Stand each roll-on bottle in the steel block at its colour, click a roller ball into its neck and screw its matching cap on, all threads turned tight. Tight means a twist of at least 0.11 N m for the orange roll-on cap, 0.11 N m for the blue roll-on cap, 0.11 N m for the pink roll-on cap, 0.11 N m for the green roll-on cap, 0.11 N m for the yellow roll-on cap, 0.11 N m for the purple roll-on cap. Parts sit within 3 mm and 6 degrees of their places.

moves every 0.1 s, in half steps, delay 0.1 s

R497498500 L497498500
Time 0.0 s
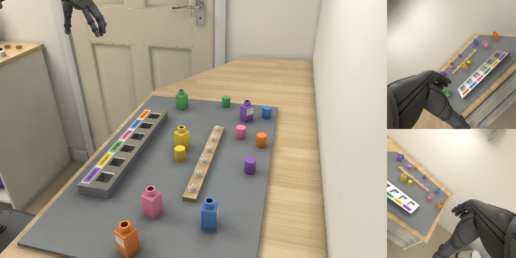C530 R399542374500600500594500466080t513490603i518589604m503590605r489590602l476588586e308504350 L424555478500600500406500534081t513510603i518411604m503410605r489410602l476412586e382508560

B503501500
B510502502
B521504503
B531506505
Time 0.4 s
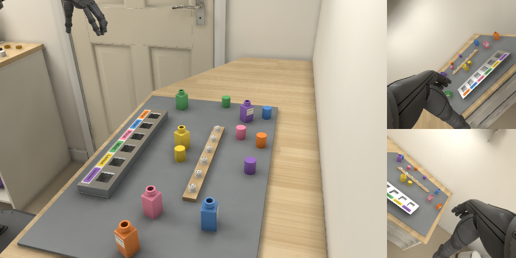C530 R402541374500600500594500467080t513490603i518589604m503590605r489590602l476588586e313504349 L427554479500600500406500533081t513510603i518411604m503410605r489410602l476412586e386508560

B540509506
B547510507
B552511507
B555511508
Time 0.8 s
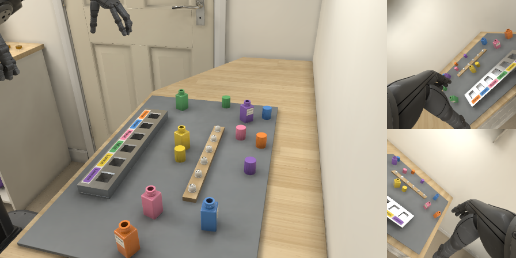C530 R425542373500600500595500469080t513490603i518589604m503590605r489590602l476588586e335504347 L447555478500600500405500531081t513510603i518411604m503410605r489410602l476412586e404508559

B555512508
B554512508
R496498502 B550511508
B545509507
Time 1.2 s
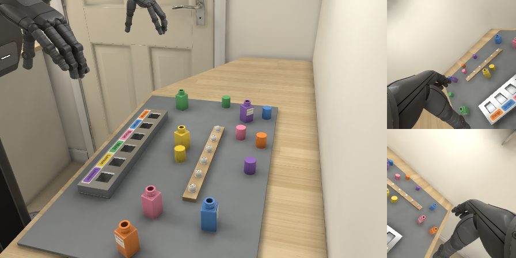C530 R451542373500600500596500471080t513490603i518589604m503590605r489590602l476588586e361504345 L471555479500600500404500529081t513510603i518411604m503410605r489410602l476412586e425508559

B537508506
B528506504
B518504503
B508501501
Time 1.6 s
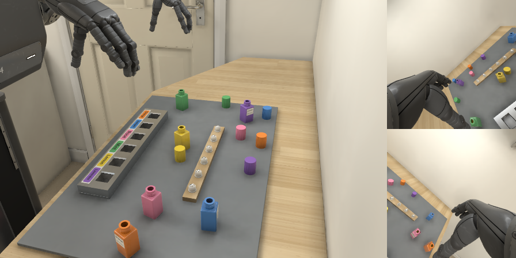C530 R466542374500600500596500472080t513490603i518589604m503590605r489590602l476588586e375504344 L484555480500600500404500528081t513510603i518411604m503410605r489410602l476412586e436508559

hold
hold
hold
hold
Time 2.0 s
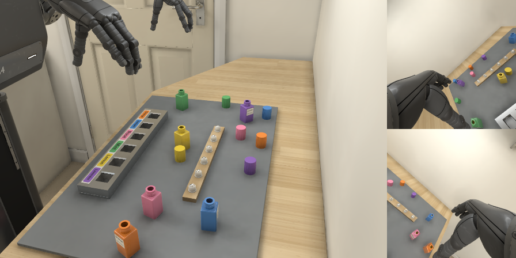C530 R465542374500600500596500472080t513490603i518589604m503590605r489590602l476588586e376504344 L483554480500600500404500528081t513510603i518411604m503410605r489410602l476412586e437508559

hold
hold
hold
hold
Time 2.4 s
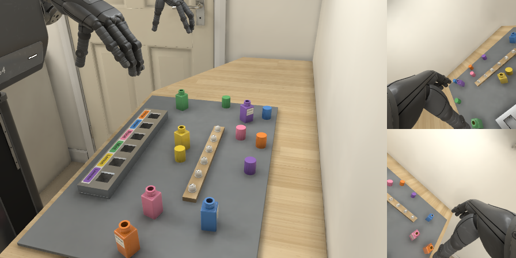C530 R466542374500600500596500472080t513490603i518589604m503590605r489590602l476588586e376504344 L484555480500600500404500528081t513510603i518411604m503410605r489410602l476412586e437508559

hold
hold
hold
R497506500e502508501 L497506500e501508498
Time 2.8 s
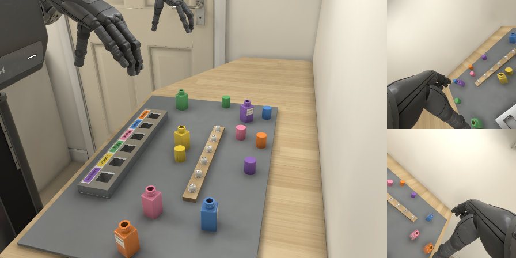C530 R466542374500600500596500472080t513490603i518589604m503590605r489590602l476588586e376504344 L484555480500600500404500528081t513510603i518411604m503410605r489410602l476412586e437508559

R497520500e502522501 L497520500e501522498
R497538500e502540501 L497538500e501540498
R497554500e503552500 L499554502e503552500
R499564502e504558498 L499564502e503558500
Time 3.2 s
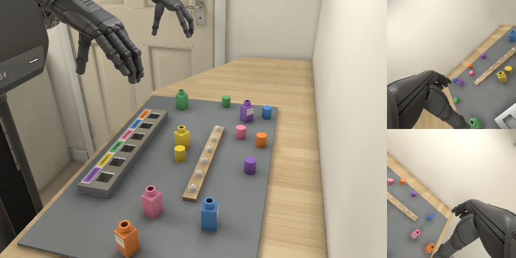C530 R465549374500600500596500472080t513490603i518589604m503590605r489590602l476588586e376509344 L483562480500600500404500528081t513510603i518411604m503410605r489410602l476412586e437513559

R499564502e504558498 L497564500e503558500
R497558500e503556500 L497558500e503556500
R497552500e502554501 L497552500e501554498
R497552500e502554501 L497552500e501554498
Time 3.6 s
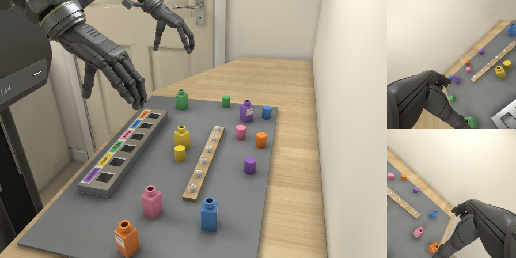C530 R465558374500600500596500472080t513490603i518589604m503590605r489590602l476588586e376519344 L483571480500600500404500528081t513510603i518411604m503410605r489410602l476412586e437523559

R497552500e502554501 L497552500e501554498
R497548500e502554501 L499548502e501552498
R497538500e500548503 L499538502e500548497
hold
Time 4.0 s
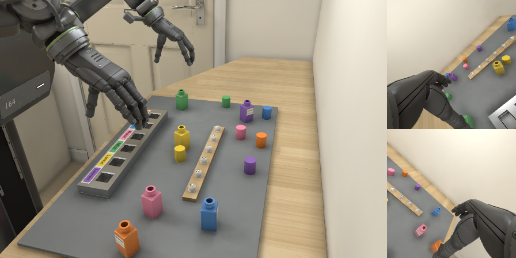C530 R465566374500600500596500472080t513490603i518589604m503590605r489590602l476588586e376528344 L483579480500600500404500528081t513510603i518411604m503410605r489410602l476412586e437531559

hold
hold
hold
L498502499
hold
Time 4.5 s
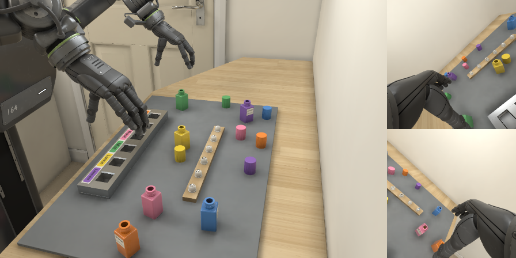C530 R465567374500600500596500472080t513490603i518589604m503590605r489590602l476588586e376529344 L483580480500600500404500528081t513510603i518411604m503410605r489410602l476412586e437533559

hold
hold
Li501500500r500507501l500501501
Lm501500500r500532497l501517506
Li502500500m502500500r501553476l505544499
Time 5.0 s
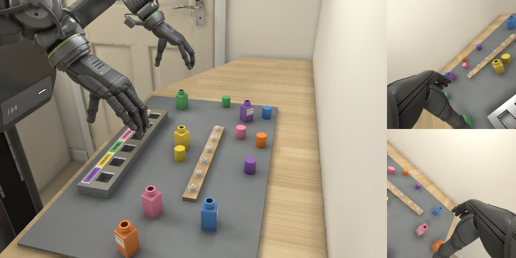C530 R465567374500600500596500472080t513490603i518589604m503590605r489590602l476588586e376529344 L483580480500600500404500528081t513510603i518411604m503410605r489415603l476414587e437533559

Lr502545460l506552476
Lr501521460l504533460
Ll501510468
Lr500500494
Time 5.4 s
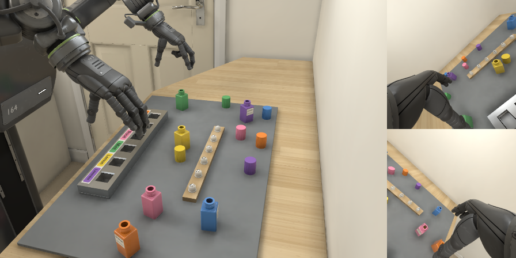C530 R465567374500600500596500472080t513490603i518589604m503590605r489590602l476588586e376529344 L483580480500600500404500528081t513511603i520411604m505410605r491467561l482468558e437533559

Lr500500498
Lr500500498l500500498
Ri501500500r500493501l500499501
Rm501500500r500468497l501483506
Ri502500500m502500500r501447475l505457499
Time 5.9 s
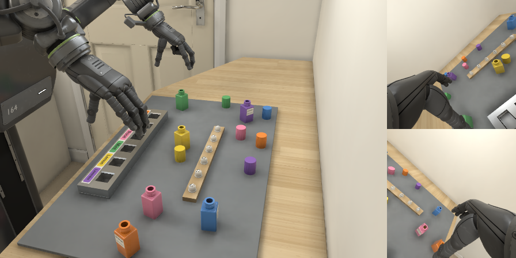C530 R465567374500600500596500472080t513490603i518589604m503590605r489584603l476586587e376529344 L483580480500600500404500528081t513511603i520411604m505410605r491467556l482467550e437533559

Rr502456458l506448476
Rr501479463l504467460
Rr500498480
Rr500500492l500501485
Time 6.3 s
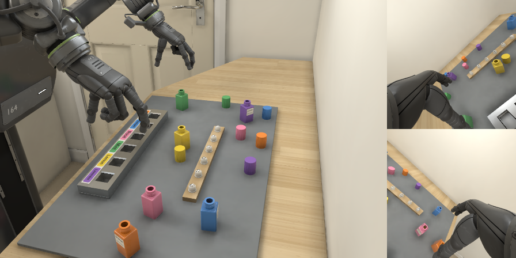C530 R465567374500600500596500472080t513490603i520589604m505590605r491533562l482532558e376529344 L483580480500600500404500528081t513511603i520411604m505410605r491467556l482467550e437533559

Rr501500496
R504504501t500505501i500492501m500494500r501500497 L499502494500502500500t500495501i500508501m500506500
R514512498t500511501i500486501m500489500 L500506483500506500500t500489501i500514501m500511500
R536530494500498500500t500511501i500487500m500488500 L504516459500514500500t500489501i500513500m500512500
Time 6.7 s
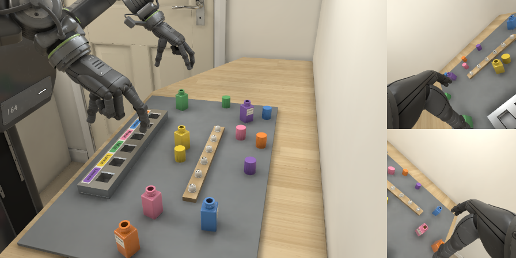C530 R466568374500600500596500472079t513493604i520583605m505586605r492534556l482533551e377529344 L483580479500600500404500528080t513507604i520417605m505414605r491467556l482467550e437533558

R563552490500496500500t500512500i500489500m500488500 L508528430500524500500t500488500i500511500m500512500
R590574487500494500500t500512500m500488500 L512542399500534500500t500488500m500512500
R610590482498492499500t500511500i500495500m500490500e589528526 L516552375498544499500t500489500i500505500m500510500e562498407
R620598479500492497500t500505500i500495500m500495500e599538533 L517558361498548499500t500495500i500505500m500505500e564506394
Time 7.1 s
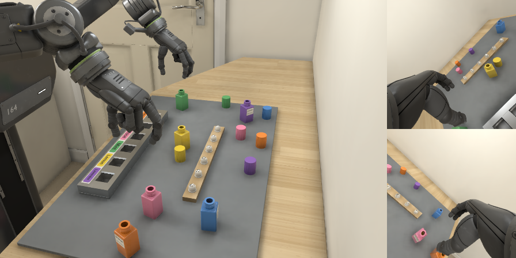C530 R477577372499600500597501474049t513508605i520570605m505570605r492534555l482533550e387532347 L485585467500600501409499542049t513492605i520430605m505430605r491467556l482467550e445532547

R621598480500490497500t500501500i500499500m500499500e603546538 L515558359498548499500t500499500i500501500m500501500e562514390
R609592483500492497500t501512498i500493499m500494498r500500499l500500499 L513554373498544499500t501488498i500507499m500506498r500499498l501500499e555524397
R591580485500494497500t500501500i500499500m500499500r500499500 L510548395497538500500t500499500i500501500m500501500r500499500l501500500e543528413
R565564491500496497500t500509499i500495500m500495500r500500499 L507540424497528500500t500491499i500506500m500505500r500500499l500500499
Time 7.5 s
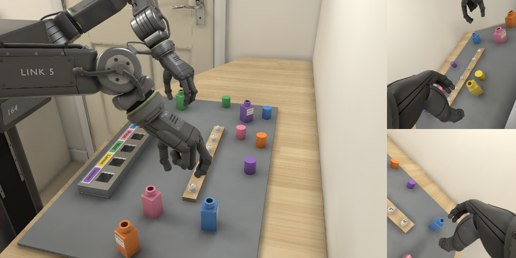C530 R497593368499600500598501479035t513517604i520564605m505564604r492534555l482533550e403540353 L488595444500600501423499564035t513483604i520436605m505436604r491466555l482467550e454535530

R539546496t499496501i500502501m500502501r500500501 L503532453497518498500t499504501i500498501m500498501r500500501l500500501
R520528499i500502500 L500522476i500498500
R507514500 L500514490498504499500
hold
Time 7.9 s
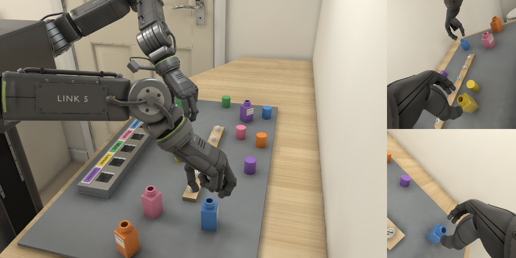C530 R504601367499600500598501481038t512514605i520565606m505565605r492534556l482533550e408544355 L489601436500600500430500572038t512486605i520435605m505435605r491466556l482467550e457537525

hold
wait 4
R496496502 L496498502
hold
hold
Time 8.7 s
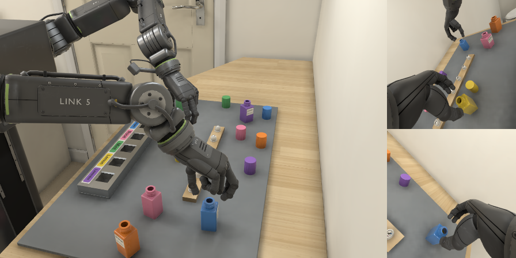C530 R504601367500600500598500481040t512513605i520566605m505566605r492534556l482533550e408544355 L489601436500600500431500572040t512487605i520434605m505434605r491466556l482467551e457538524

L498498503
hold
hold
hold
L500508500
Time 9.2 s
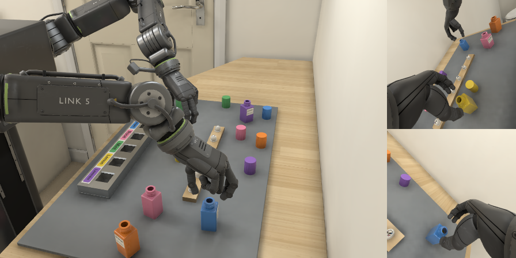C530 R504601367500600500598500481040t512513605i520566605m505566605r492534556l482533550e408544355 L489601436500600500431500572040t512487605i520434605m505434605r491466556l482467551e457538525

L503522500
L503540500
L502550501t500496500i500503500m500503500
L499546502t500494500i500505500m500505500
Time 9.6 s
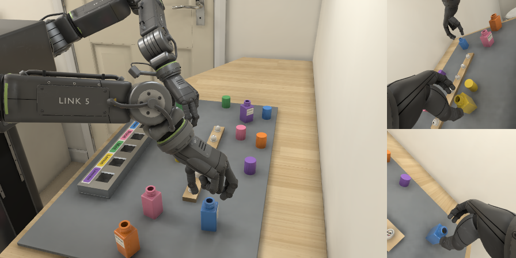C530 R504601367500600500598500481040t512513605i520566605m505566605r492534556l482533550e408544355 L489605436500600500431500572040t512486605i520434605m505434605r491466556l482467551e458540524

L497534500t500494500i500505500m500505500
L497520500t500494500i500505500m500505500
Lt500495500i500505500m500505500
Lt500500499i500503500m500501500
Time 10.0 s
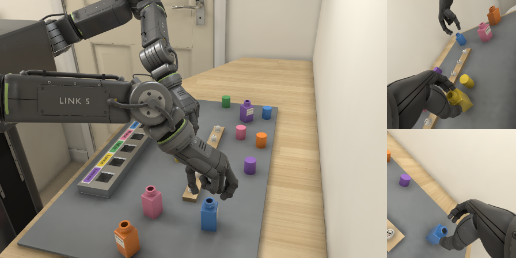C530 R504601367500600500598500481040t512513605i520566605m505566605r492534556l482533550e408544355 L489611436500600500431500572028t512480605i520440605m505440605r491466556l482467551e459543523

L499500502500498500500t501491497i500503499m500503498r500500499l500500499
Lt502482495i499507498m500507497r500500497l501500498
L499498502t502476492i499510497m500511496
L497488500t502477493l501500498e498490496
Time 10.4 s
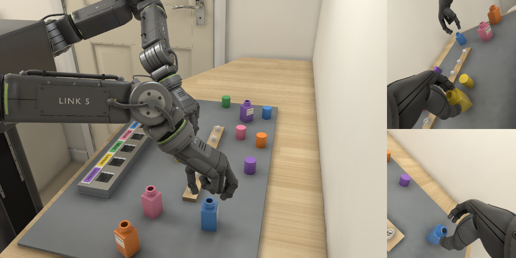C530 R504601367500600500598500481040t512513605i520566605m505566605r492534556l482533550e408544355 L489611436500600500430500572025t513479604i520441605m505441605r491466554l482467549e459543523

L497474500500496500500t502478493r500500498l501500498e495482497
L491448499498488499500r500500498e489468495
L485428494500482500500r500500498l500500498
L469418485501478498500
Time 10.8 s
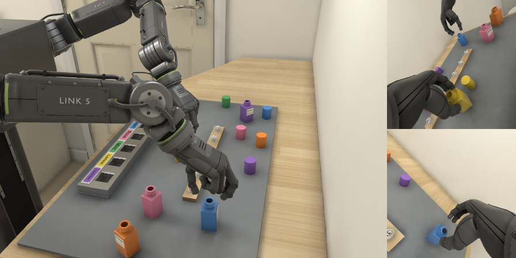C530 R504601367500600500598500481040t512513605i520566605m505566605r492534556l482533550e408544355 L489606436500600500427500569025t512478604i520441605m506441605r492466552l483467547e458538523

L452424474500476500500r500500498l500500498
L430444461500472500500
L412466451500470500500t503478493r500500498l500499498
L394492443500468500500e482458410
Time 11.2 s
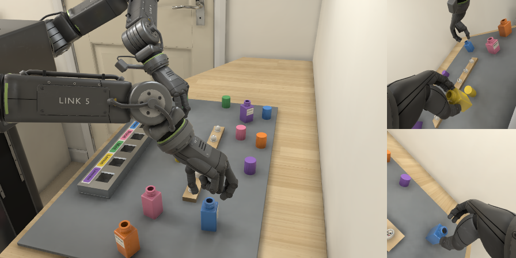C530 R504601367500600500598500481040t512513605i520566605m505566605r492534556l482533550e408544355 L481595431500600500418500557025t512478604i520441605m506441605r492467550l482467545e455530517

L385510437500466500500e479464393
L385524437500466500500r500499499l500499499
L392528442500468500500
L409528452500472500500
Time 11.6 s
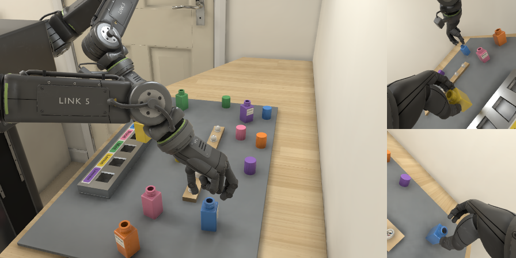C530 R504601367500600500598500481040t512513605i520566605m505566605r492534556l482533550e408544355 L462596421500600500409500541025t513478604i520441605m506441605r492466548l482466543e451525498

L428526464500478500500e470490413
L451524476500484500500i498511497r500499499e471486436
L472520488e475486458
Le486492478
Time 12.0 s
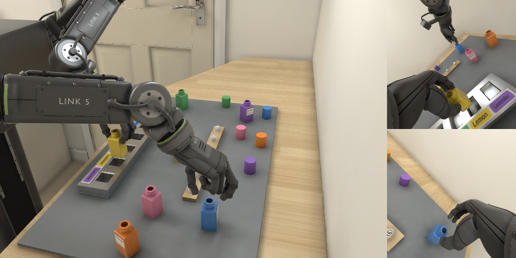C530 R504601367500600500598500481040t512513605i520566605m505566605r492534556l482533550e408544355 L451601414500600500404500529025t513478604i520441605m506441605r492465547l482465543e446523486

L494506501
hold
hold
hold
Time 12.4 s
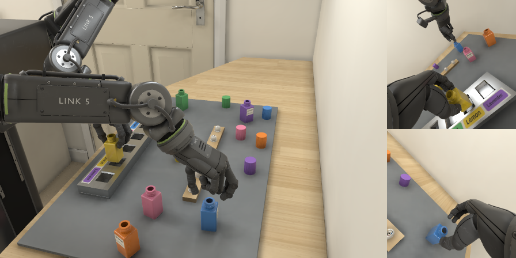C530 R504601367500600500598500481040t512513605i520566605m505566605r492534556l482533550e408544355 L450602414500600500404500528025t513478604i520441605m506441605r492465547l482465543e445523485

R498508503 L499506502
R497520505 L499514504499502502500
R498538503 L499526504
R498550503t500504500i500497500m500497500 L499534504e516528494
R498548503t500506500i500495500m500495500 L498532503e516530491
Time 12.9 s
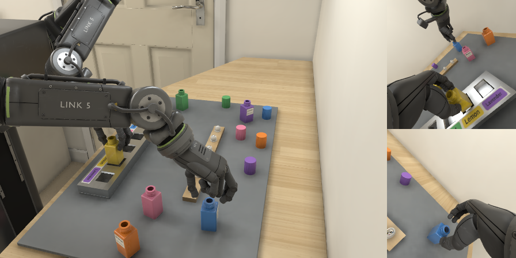C530 R504605367500600500598500481039t512514605i520566605m505566605r492534556l482533550e409547354 L450605414500600500404500529025t513478604i520441605m506441605r492465547l482465543e447525484

R498536503t500506500i500495500m500495500 L499526502t502484495i499508498m499508497r500499500
Rt500506500i500495500m500495500 Lt500494499i500503500m500503500
Rt500505500i500495500m500495500 L498506503498498499500t500501500i500499500m500499500r500501500
Rt500501500i500497500m500499500 Lt500501500i500499500r500501500
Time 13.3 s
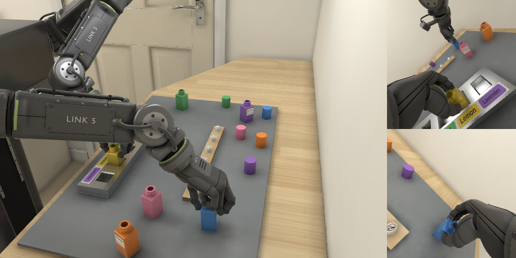C530 R504611367500600500598500481028t512520605i520560605m505560606r492534556l482533550e409549354 L450610414500600500404500529026t513479604i520440605m506441605r492464547l482465543e448528484

Rt501509497i500497499m500496498r500500499 L498498503500500500500t500501500i500498500m500498500
Rt502518494i499493498m500493497r500500497l501500498 L499486502t500502500i500498500m500498500
R499498502t503524492i499490497m500489496 L500468503500502500500t500507500i500494500m500494500r500500501l500500501
R498486503r500500497l501500498 L504436512500506500500i500495500l501502502
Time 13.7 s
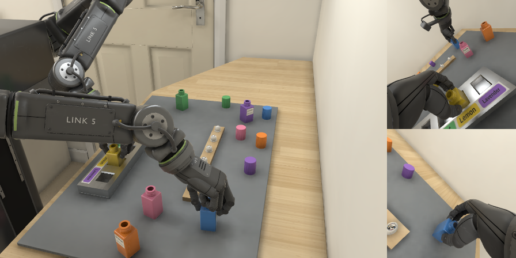C530 R504611367500600500598500481025t513521604i520559605m505559605r492534554l482533548e409549354 L450609414500600500404500528031t513481604i520438605m506438605r492465547l482465543e448527484

R493470510t502522493i499489497l500500498 L511410527500510500500i500498500m500498500r500501505l500501504
R483450535r500500498e492466504 L525402562500514500500r500501504l500501503e498456604
R470438564498502499500r500500498l500500498 L540408596500516500500e500464639
R452444601 L553430627500518500500r500500502l500500501e503482668
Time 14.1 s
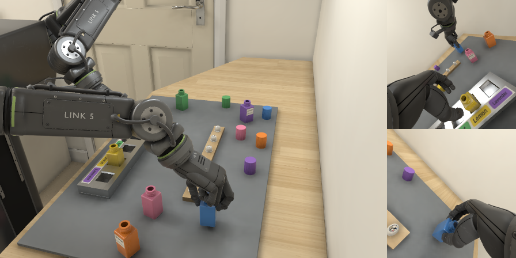C530 R502606370500600500598500480025t512522604i520559605m506559605r492534551l482533546e408544355 L453595420500600500406500534040t513487604i520434605m506434605r492466552l482467547e448520500

R440456629500504500500r500500498l500501498 L560456644500520500500l500500501e502508682
R431474644 L567480652500520500500r500500502l500500501e496530687
R429486651500504500500 L568496655501520498500r500500502l501500503e486550685
R428492652499504502500t503522493r500501498l500501499 L568506655501520498500e471564677
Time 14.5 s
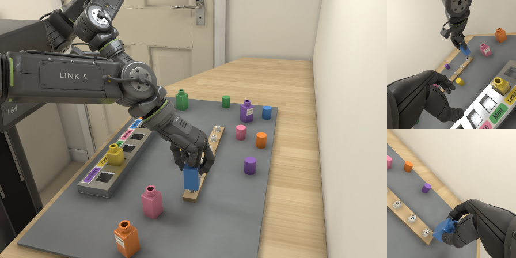C530 R493599391501600500598499479025t512522604i520559605m506559605r492534549l482534544e407535359 L464588443500600499410500544040t513487604i520434605m506434605r492466554l482467548e447523531

R427494654 L566510653501520498500e458576668
R425494653502504501500 L566514653500520500500e446586655
R425494653502504501500 L567516652502518501500
R425494653502504501500r499501499 L565522645502518501500
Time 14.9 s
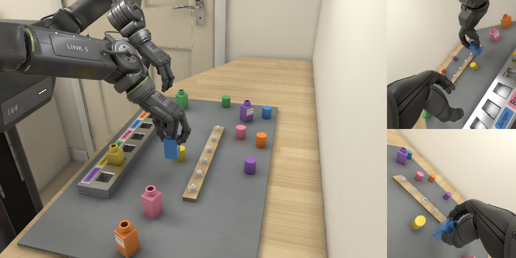C530 R480598419501600500597499476025t513522604i520559605m506559605r492535548l482535543e412528369 L477590472500600499417500556040t513487604i520434605m506434605r492466555l482467550e439537559

R426494651502504501500 L558530633501518498500
R430496646e536476606 L548540609501516498500
R432500636500504500500e531478609 L535548583501512498500
R443508614e526488599 L521544551503508500500
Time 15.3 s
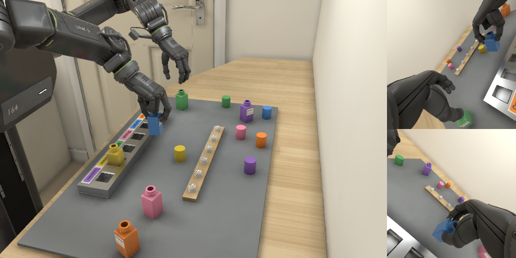C530 R470598442501600500597499474024t513522604i520559605m506559605r491535547l482535543e418524386 L485595490500600499422500563040t513487604i520434605m506434605r492466555l482467550e430551572

R454516590e523500582 L507536525
R470522557 L501520508e499516504
R481524531502500501500
R491516513 L498502499
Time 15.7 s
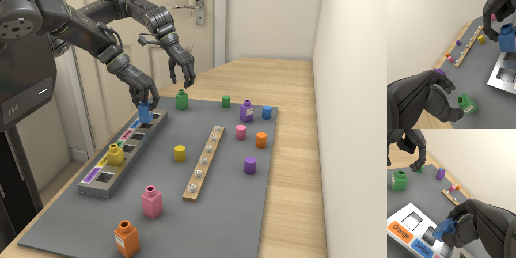C530 R463601456501600499596499473024t513522604i520559605m506559605r491535547l482535543e421524397 L487601495499600500424500565040t513487604i520434605m506434605r492466555l482467550e429554573

R495508504
hold
hold
hold
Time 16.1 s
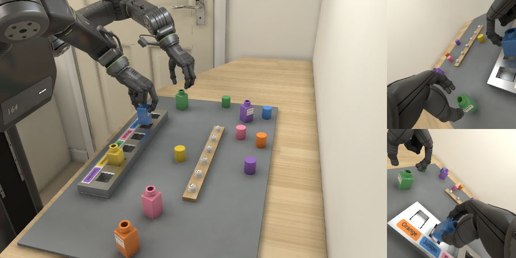C530 R463602457500600500596500473024t513522604i520559605m506559605r491535547l482535543e422525398 L487601495500600500424500565040t513487604i520434605m506434605r492466555l482467550e429554573

hold
hold
R498498496 L498498496
hold
L498498496
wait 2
R498506499 L498508496
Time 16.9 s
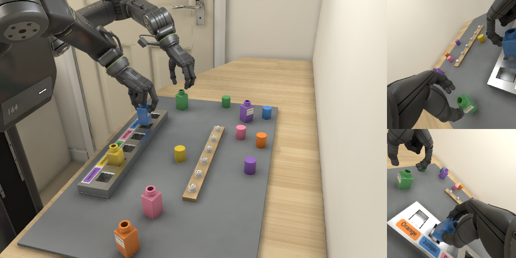C530 R463602457500600500596500473024t513522604i520559605m506559605r491535547l482535543e422525398 L488601495500600500424500565040t513487604i520434605m506434605r492466555l482467550e430554573

R498516499500502500500 L499520494
R498528499 L499538494e509520497
R498534499 L498550496t500497500i500503500m500503500e508522499
R497532500 L497546498t500495500i500505500m500505500
